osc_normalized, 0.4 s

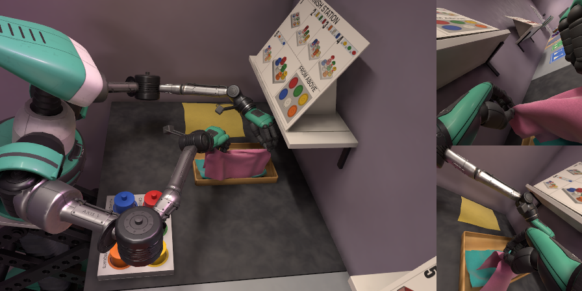R 547 90 920, 19 28 -94, 53 77 34, 0, tips 18 47 121, 22 59 126, 4 56 125, -13 53 123, -28 54 110. L 737 98 922, 33 -43 -84, -48 69 -54, 0, tips 16 -45 122, 21 -58 126, 3 -57 125, -13 -51 122, -28 -53 109. Base. Camera 389 -815 1694, 15 76 -64, 99 -11 10

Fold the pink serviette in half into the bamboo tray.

[0.005, 0.115, -0.125, -0.027, 0.021, 0.004, 1.00, 0.000, 0.000, 0.000, 0.000, 0.000, 0.000, 0.000, 0.000, 0.000, 0.000, 0.000, 0.000, 0.000, 0.000, 0.000, 0.009, 0.117, -0.124, 0.076, 0.054, 0.007, 1.00, 0.000, 0.000, 0.000, 0.000, 0.000, 0.000, 0.000, 0.000, 0.000, 0.000, 0.000, 0.000, 0.000, 0.000, 0.000, 0.000, 0.000, 0.000]
